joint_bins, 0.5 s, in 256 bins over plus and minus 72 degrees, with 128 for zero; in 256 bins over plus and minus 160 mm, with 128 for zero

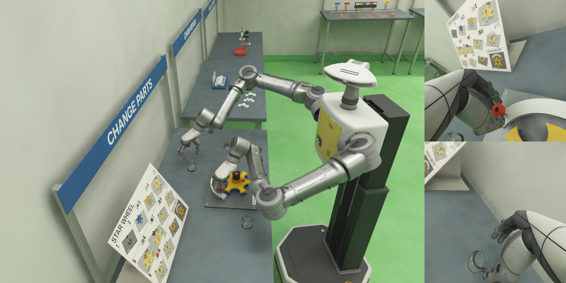R joints 85 61 -99 99 59 -39 62, 752 -231 106, 0 0 -100, 97 25 0, 59, tips 12 13 134, 25 89 135, 7 88 136, -11 43 71. L joints 67 27 -72 110 40 -116 124, 614 29 82, 1 0 -100, -79 -61 -1, 19, tips 15 -32 134, 26 -68 135, 7 -66 135, -11 -46 61. Torso joints 733. Base. Camera 697 1083 1070, -4 -83 -56, -100 8 -5

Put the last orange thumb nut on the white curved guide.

128 128 128 128 128 128 128 145 128 128 128 128 128 128 128 128 128 128 128 128 128 130 124 129 128 132 132 9 128 128 129 128 128 128 128 128 128 128 128 128 127 128 128 128
